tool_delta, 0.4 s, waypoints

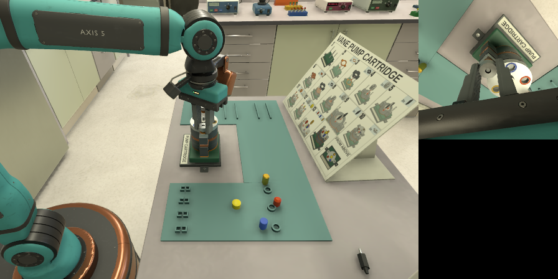R -20 373 519, 0 100 0, -83 0 56, 24. Camera 496, -1 63 78, 100 1 0

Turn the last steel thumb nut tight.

R501500500500500619490
